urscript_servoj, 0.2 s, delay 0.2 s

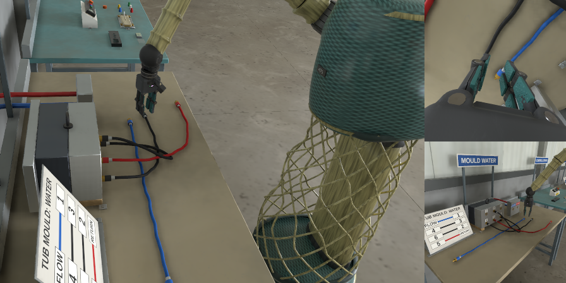R joints 120 17 16 96 -54 -35 110, 790 -255 105, 5 -9 -100, 94 35 2, 32. Torso joints 768. Camera 1036 1191 925, -30 -78 -54, -95 28 12
servoj([2.1019, 0.3022, 0.2842, 1.6679, -0.9375, -0.6055, 1.9160])
rq_move(182)
set_torso([0.768])

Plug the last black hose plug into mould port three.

servoj([2.0873, 0.3286, 0.1927, 1.6928, -0.9159, -0.5314, 2.0756])
